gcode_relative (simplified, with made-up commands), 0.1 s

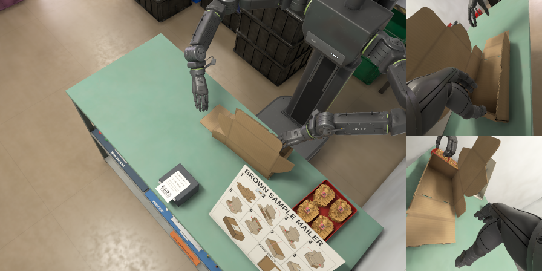R 623 -215 922, 9 14 -99, 51 84 17, 81, tips 12 -11 103, 18 88 105, 3 90 105, -11 90 102, -24 88 86. L 515 161 922, 0 1 -100, -73 69 1, 40, tips 12 -13 104, 18 -66 105, 3 -66 105, -11 -66 102, -23 -68 92. Base. Camera 1210 344 2084, -35 -33 -88, -73 68 4

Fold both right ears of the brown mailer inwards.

T2 G91 G1 X-4.1 Y-4.3 Z0.2 A-0.1 B0.0 C3.9 S40.0
